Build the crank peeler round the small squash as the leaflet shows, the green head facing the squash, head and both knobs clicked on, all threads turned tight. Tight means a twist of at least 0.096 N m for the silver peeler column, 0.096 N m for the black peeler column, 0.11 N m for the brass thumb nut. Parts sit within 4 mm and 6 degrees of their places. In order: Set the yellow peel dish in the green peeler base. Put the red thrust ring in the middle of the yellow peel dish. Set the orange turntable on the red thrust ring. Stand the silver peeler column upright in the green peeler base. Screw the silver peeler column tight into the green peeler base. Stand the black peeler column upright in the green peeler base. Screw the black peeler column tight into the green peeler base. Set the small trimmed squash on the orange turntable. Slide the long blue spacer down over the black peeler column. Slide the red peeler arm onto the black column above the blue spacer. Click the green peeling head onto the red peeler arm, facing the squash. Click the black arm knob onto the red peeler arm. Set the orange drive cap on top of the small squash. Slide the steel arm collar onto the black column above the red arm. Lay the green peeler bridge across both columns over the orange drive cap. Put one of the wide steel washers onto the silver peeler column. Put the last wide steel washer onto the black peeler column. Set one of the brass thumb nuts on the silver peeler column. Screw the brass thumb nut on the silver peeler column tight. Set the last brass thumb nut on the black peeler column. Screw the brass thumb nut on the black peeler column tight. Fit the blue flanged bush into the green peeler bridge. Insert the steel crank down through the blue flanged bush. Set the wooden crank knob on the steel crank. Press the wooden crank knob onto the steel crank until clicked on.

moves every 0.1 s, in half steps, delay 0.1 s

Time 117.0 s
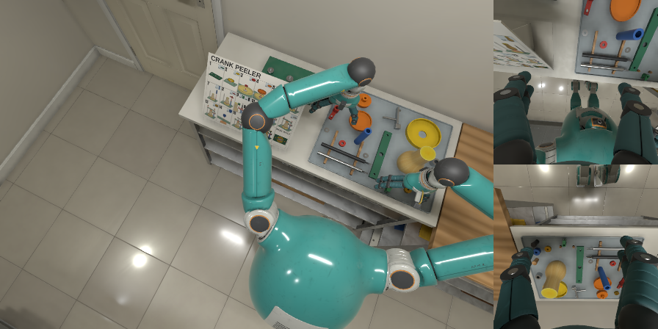C573 R626725298500600500407500536126t500425646i512574647m488574647e684687255 L571712362500600500593500464126t500575645i512426647m488426647e505678339

hold
R500494500e502504508 L500494500e500504506
R500480498e504504518 L500478498e502504512
R498464498502500500500e504494522 L500462496502500500500e504494514
R498452498502500498500e502482520 L498448496e506482510
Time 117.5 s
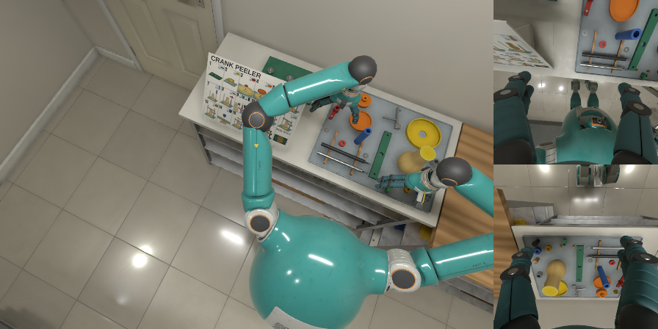C573 R626722298500600500407500536126t500425646i512574647m488574647e684688257 L571709361500600500593500464126t500575645i512426647m488426647e505678340

R500442496502500498500e496474518 L498440496502500498500e508474504
R500448496e496472512 L498446498e508470498
R498454498e496470504 L500454498e508466494
R498458500e494468500 L500458498e506464490
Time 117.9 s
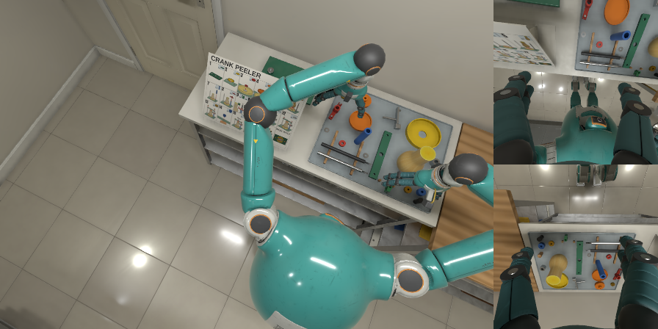C573 R626708297501600502407500536126t500425646i512574647m488574647e684681261 L571695360501600501593500464126t500575645i512426647m488426647e507671341

R500464500e494470496 L500462498502500500500e504468490
R500464500502500500500e494472494 L500464500e506468488
R500464500e492474494 L500466502500500500500e508468486
R502470502498500500500e490480498 L502474502e512474484
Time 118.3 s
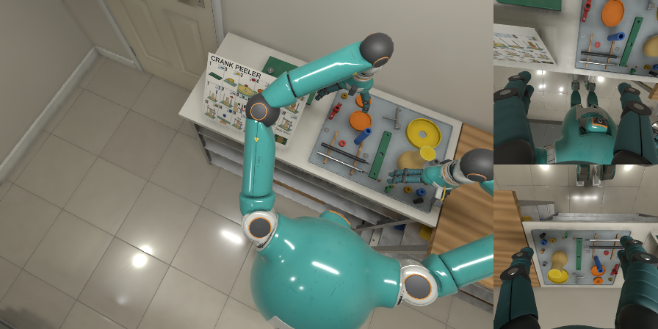C573 R626701297501600503407500536126t500425646i512574647m488574647e683676260 L571687360501600502593500464126t500575645i512426647m488426647e508665339

R502482506496500500500e490484494 L502486506498500502500e512478480
R502498508496500502500e492502500 L504504510496500502500e512490488
R502508506e498514508 L504514510
L502514506
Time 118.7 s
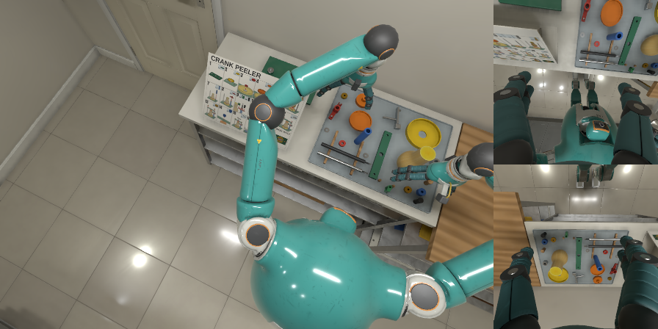C573 R626698298500600500407500536126t500425646i512574647m488574647e680673259 L571685361500600500593500464126t500575645i512426647m488426647e510660335

hold
hold
L498494496500500500500
R500498500t500497498i500504498m500504498
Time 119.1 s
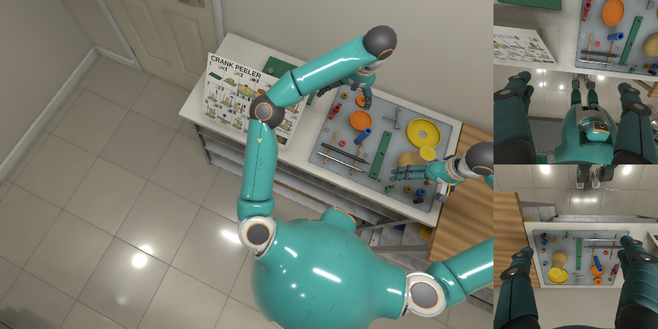C573 R626699298500600500407500536126t500425646i512574647m488574647e681674260 L571686362500600500593500464126t500575645i512426647m488426647e510662335

Rt500488493i500512494m500512494
Rt500479486i500522487m500522487
Rt500477483i500524484m500524484
Rt500483486i500518487m500518487
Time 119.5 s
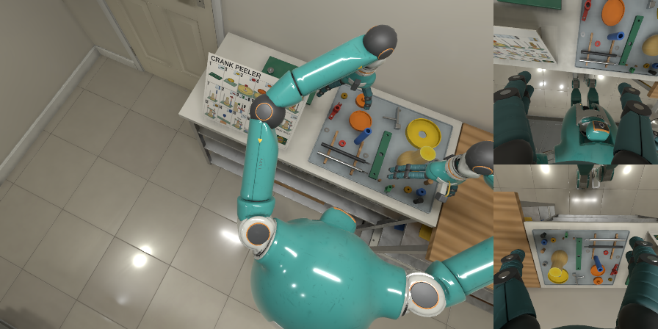C573 R626699298500600500407500536126t500411637i512588639m488588639e681674260 L571686362500600500593500464126t500575645i512426647m488426647e511662335

hold
hold
hold
hold
B502503505
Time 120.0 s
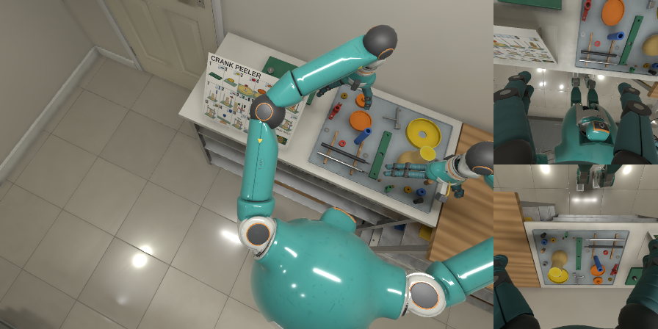C573 R626699298500600500407500536126t500398626i512602629m488602629e681674260 L571686362500600500593500464126t500575645i512426647m488426647e511661335

B508508516
B514515529
B520522540
B524528551
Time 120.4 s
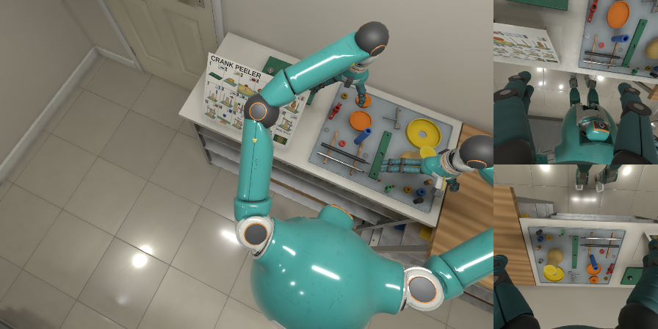C573 R622698304500600501405500532126t500398626i512602629m488602629e678674270 L564685365500600500595500468126t500575645i512426647m488426647e504661337

B527532558
B529535563
B530536564
B529535563
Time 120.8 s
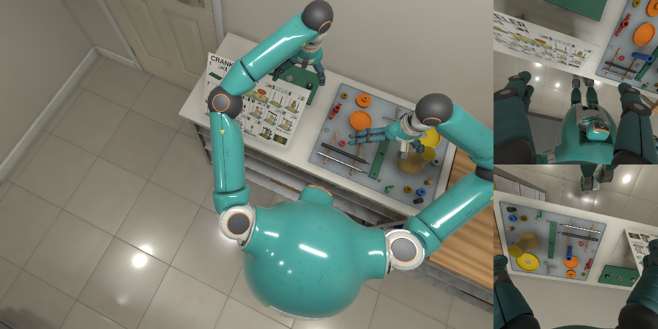C573 R600698330500600500401500515126t500398626i512602629m488602629e661674305 L532686381500600500599500485126t500575645i512426647m488426647e479661342

B528533560
B525529553
B520524545
B515518533
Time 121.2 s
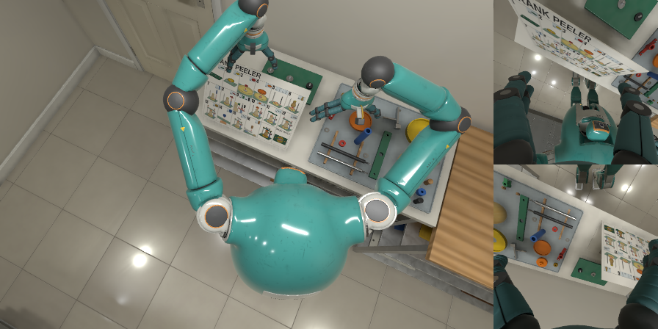C573 R572698354500600500400500497126t500398626i512602629m488602629e637674340 L496686391500600500600500503126t500575645i512426647m488426647e451661343

B510511521
B504504509
hold
hold
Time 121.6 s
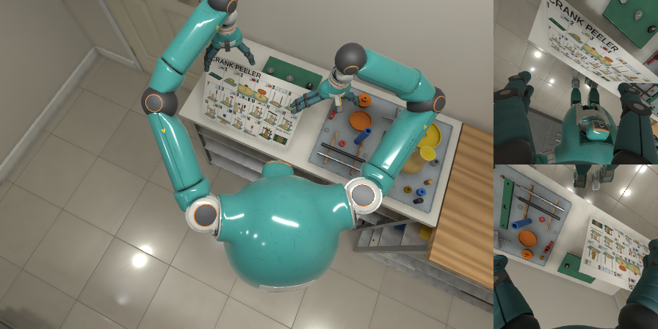C573 R560698361500600500401500490126t500398626i512602629m488602629e626674351 L481686392500600500599500510126t500575645i512426647m488426647e440661341

R502500498
hold
hold
hold
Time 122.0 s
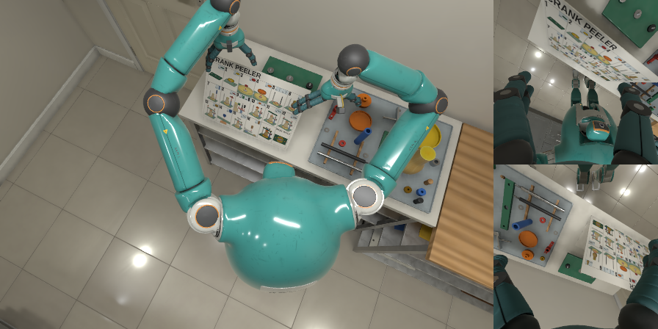C573 R561698360500600500401500490126t500398626i512602629m488602629e626674351 L483686392500600500599500510126t500575645i512426647m488426647e441661341

hold
R524502502500506500500t500504504i500495503m500495503e524494480 L490504488
R550506506500510500500t500505505i500494504m500494504e550488456 L476510476e462498482
R574512508500514500500t500505504i500494503m500494503e570488434 L462516460
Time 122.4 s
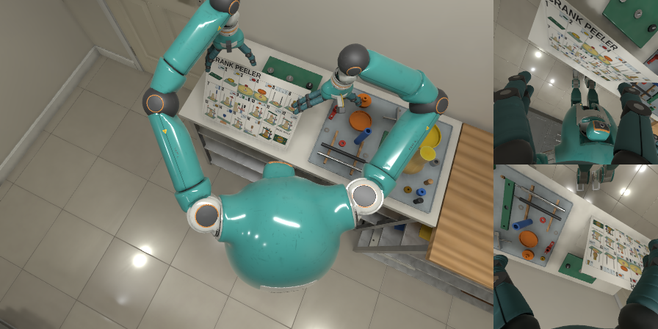C573 R563699360500600500400500492126t500398626i512601630m488601630e628674349 L482686391500600500599500510126t500575645i512426647m488426647e439662341

R590520510500518500500i500499500m500499500e576488418 L450520446
R596530512500524500500t500506504i500497502m500497502e574502416 L438526436
R596538512500528500500t500502501i500499500m500499500e566514420 L432528430
R594542512500528500500t500501501 L432528430
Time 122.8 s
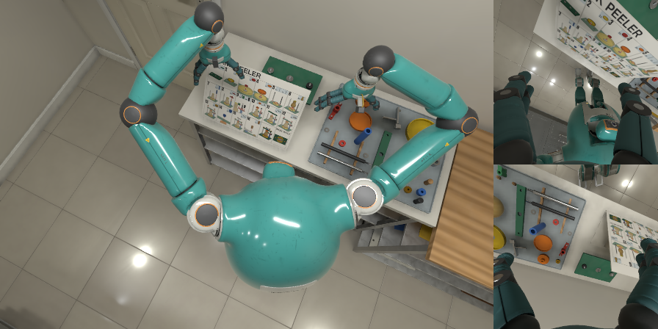C573 R584704363500600500400500508126t500405632i512594633m488594633e647673329 L469691378500600500599500510126t500575645i512426647m488426647e419664329

R596548512500528500500 L430530428
R594550512500526500500i500501499m500501499 L430526428
R590550510500526500500i500502499m500502499 L432528430
R592552512500526498500 L430530428
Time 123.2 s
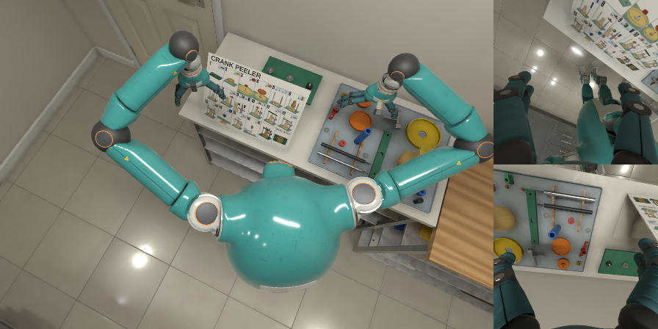C573 R602713365499600500403500526126t500405632i512592634m488592634e655676317 L456697365500600500599500510126t500575645i512426647m488426647e406668318

R592552512502524498500 L430528428
R590552512502524500500 L432528430
R590552512500526500500 L432528430
R590554512500526498500 L430528430
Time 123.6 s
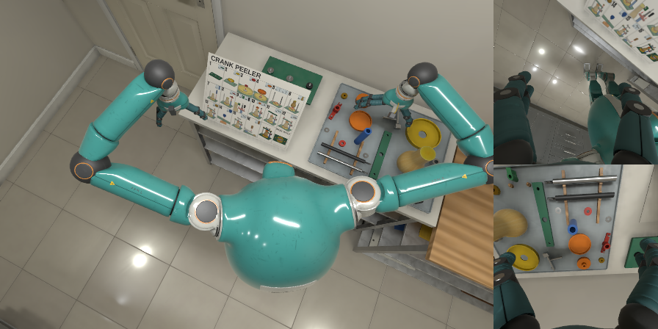C573 R622725368499600500410499544126t500405632i512594634m488594634e659677303 L441704349500600500599500510126t500575645i512426647m488426647e394672298

R592552512502524498500 L430528430
R592552512502524500500 L432528430
R590552512500524500500 L436526432
R590552512500524498500 L444524442e506514410
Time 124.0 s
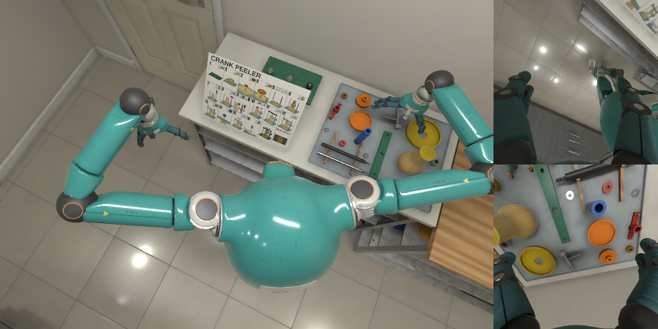C573 R645738370499600500421500562126t500405632i512594634m488594634e660677297 L424711331500600500599500510126t500575645i512426647m488426647e391676266

R590554512500524498500 L454520452
R590554512500524500500 L466514466
R592554512502526500500 L474510476
R590552512502526498500 L484506486
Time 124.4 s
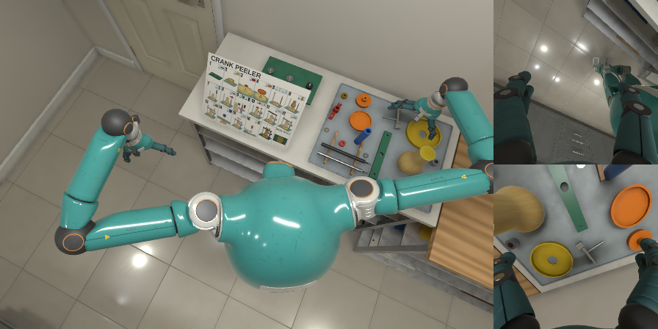C573 R662748372500600499432500574126t500405632i512594634m488594634e660679299 L416714322501600500599499510126t500575645i512426647m488426647e392678255

R588552512500524498500 L490504490
R584548512500522498500 L494504492
R576544510500520498500 L494502494
R564536508502518500500
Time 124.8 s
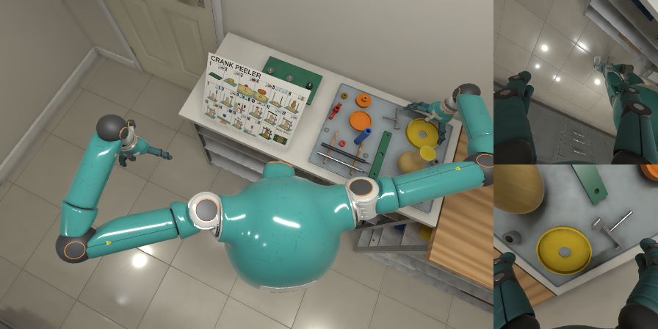C573 R682760375500600500447500585126t500405632i512594634m488594634e660683305 L413716320500600500599500510126t500575645i512426647m488426647e393679251

R550528506502514500500
R532518504500508498500
R516510504500504498500
R510506502
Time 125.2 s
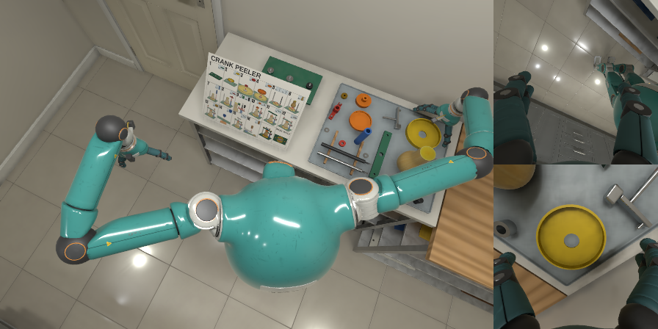C573 R693766376500600500456500590126t500405632i512594634m488594634e660689312 L413716319500600500599500510126t500575645i512426647m488426647e393679251

R508504500500502500500
R508504500500502500500
R508504502500502500500
R506504502
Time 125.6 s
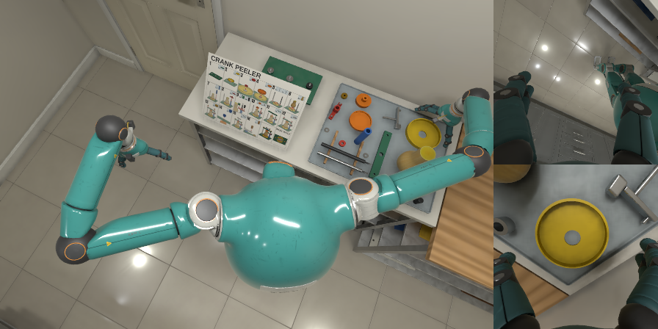C573 R695767376500600500457500591126t500405632i512594634m488594634e660690313 L413716319500600500599500510126t500575645i512426647m488426647e393679251

hold
hold
hold
hold
R502522494500502500500
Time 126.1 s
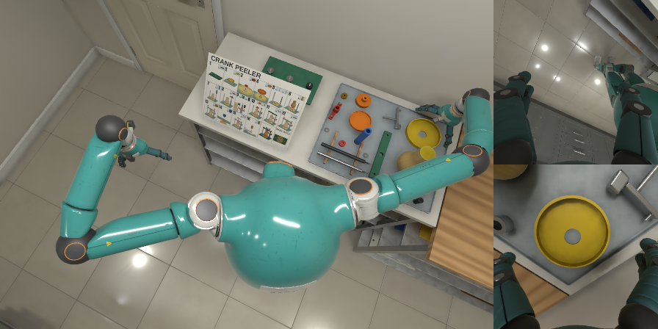C573 R695768376500600500458500591126t500405632i512594634m488594634e660691313 L413716319500600500599500510126t500575645i512426647m488426647e393679251

R502542490500502498500
R502552492
R500548496e498510508
R500538498e498510510
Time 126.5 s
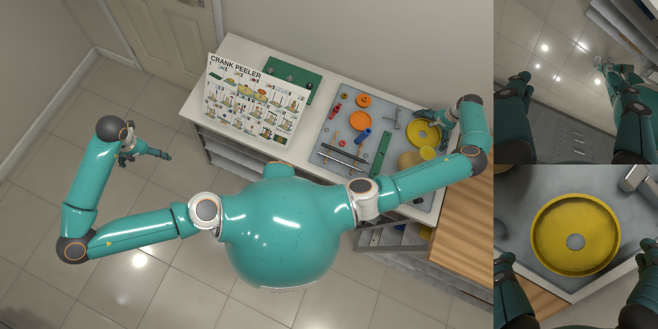C573 R696776375501600500459500591126t500405632i512594634m488594634e660692313 L413716319500600500599500510126t500575645i512426647m488426647e393679251

R500526502e498510508
R500514500e500506508
hold
hold
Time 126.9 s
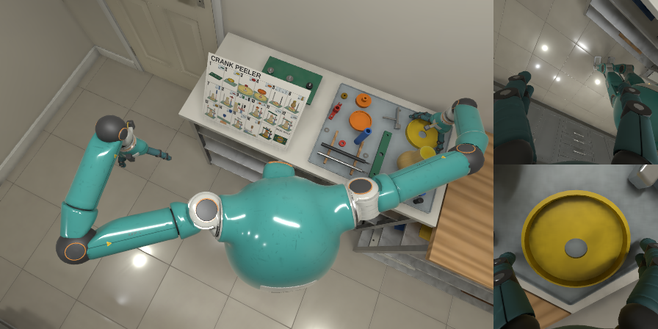C573 R696781375501600500459500591126t500405632i512594634m488594634e660694315 L413716319500600500599500510126t500575645i512426647m488426647e393679251

hold
Rt500504503i500495503m500495503
Rt500505504i500495504m500495504
Ri500495504m500495504
Rt500504503i500495504m500495504
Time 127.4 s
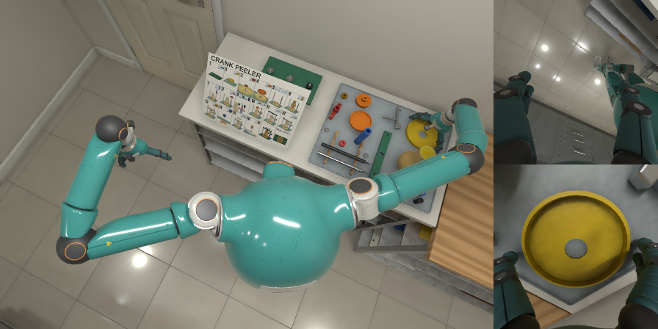C573 R696781375501600500459500591126t500409635i512590636m488590636e660694315 L413716319500600500599500510126t500575645i512426647m488426647e393679251

Rt500504503i500494504m500494504
Rt500504503i500493504m500493504
Rt500504503i500494504m500494504
Rt500504503i500495503m500495503
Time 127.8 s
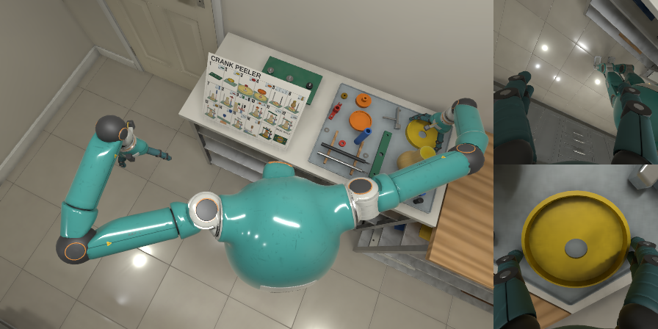C573 R696781375501600500459500591126t500413638i512584641m488584641e660694315 L413716319500600500599500510126t500575645i512426647m488426647e393679251

Rt500504503i500496503m500496503
Rt500505503i500495503m500495503
Rt500502501i500495503m500499500
Rt500504501i500497501m500496501
Rt500510504i500493502m500492503
Rt500516507i500488504m500487505
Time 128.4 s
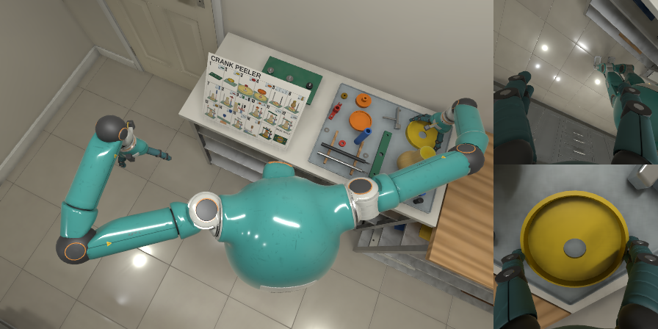C573 R696781375501600500459500591126t500417640i512580644m488580643e660694315 L413716319500600500599500510126t500575645i512426647m488426647e393679251

R500498500t500517507i500486505m500486505
R502478500i500487505
R502458500m500487505
R504446498
R502450498
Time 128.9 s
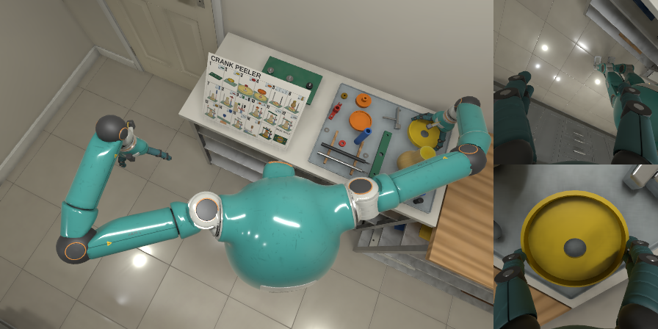C573 R696777375501600500459500591126t500418641i512578644m488579643e660692314 L413716319500600500599500510126t500575645i512426647m488426647e393679251

R502460500
R502474500
R502488500
R500496500
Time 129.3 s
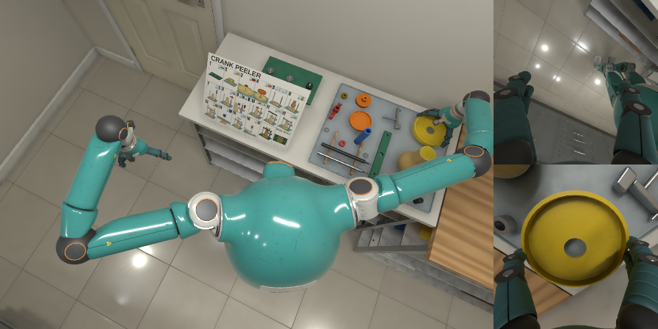C573 R696768374501600500459500591126t500418641i512579644m488579643e660689312 L413716319500600500599500510126t500575645i512426647m488426647e393679251

hold
hold
hold
B502503500
B505509500
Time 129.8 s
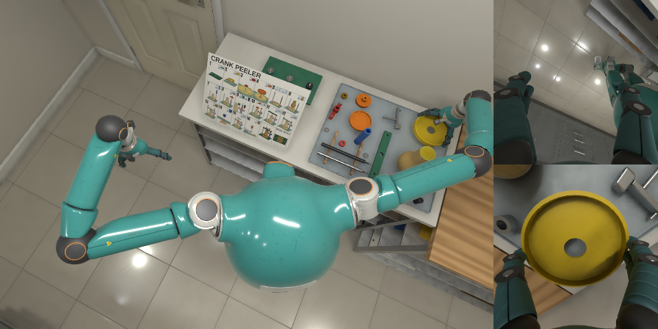C573 R696768374501600500459500591126t500418641i512579644m488579643e660689312 L413716319500600500599500510126t500575645i512426647m488426647e393679251

B509515500
B512521500
B515526499
B518529499
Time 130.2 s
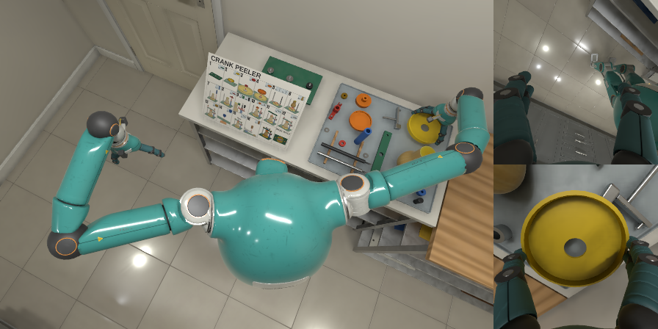C573 R689768378501600500459500591126t500418641i512579644m488579643e654689315 L405716323500600500599500510126t500575645i512426647m488426647e387679254

B520532499
B520534500
B520535500
B520534500
